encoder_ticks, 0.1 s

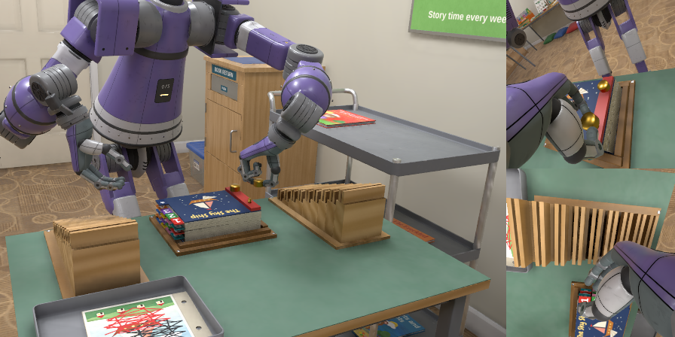R joints 5 36 32 130 67 -99 145, 365 -309 181, 64 65 -42, -30 -30 -91, 28, tips 15 26 125, 21 68 126, 4 69 125, -12 69 121. L joints 97 11 -93 62 -66 90 70, 449 1 115, 1 1 -100, 93 36 1, 11, tips 18 -28 107, 18 -64 108, 6 -45 63, -10 -43 56. Torso joints 457. Base. Camera 1292 -787 538, -70 64 -31, 66 75 4
2103,2455,2411,3532,2810,919,3698,28,15,26,125,21,68,126,4,69,125,-12,69,121,3155,2178,990,2754,1292,3071,2843,11,18,-28,107,18,-64,108,6,-45,63,-10,-43,56,457,0,0,2048

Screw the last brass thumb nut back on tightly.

2103,2455,2410,3532,2809,919,3698,28,15,26,125,21,69,126,4,68,125,-12,68,121,3127,2268,1010,2891,1288,2894,3089,0,18,-35,104,19,-55,105,6,-44,64,-10,-42,56,457,0,0,2048
